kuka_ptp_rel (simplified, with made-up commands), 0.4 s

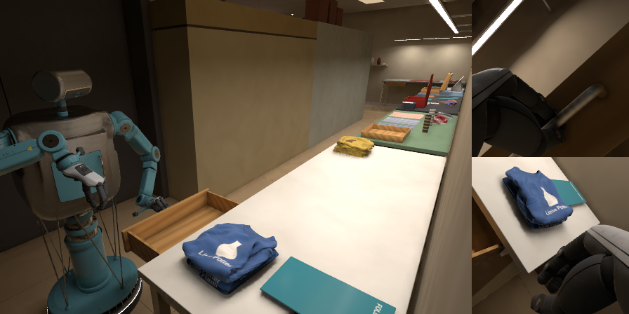R joints 98 38 -75 112 63 -80 53, 543 -105 991, 0 0 -100, 94 34 0, 13, tips 15 33 124, 21 61 125, 4 61 125. L joints -10 42 -46 97 -113 -69 139, 377 256 716, 91 0 -42, -42 0 -91, 0, tips 16 -43 123, 22 -52 125, 6 -48 124. Torso joints 230. Base. Camera 1356 -406 1413, -60 73 -34, 77 63 -1

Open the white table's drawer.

R: GRIP(13.4)
L: PTP_REL {A1 -3.14, A2 0.78, A3 -0.90, A4 0.76, A5 -1.58, A6 -3.15, A7 0.08}
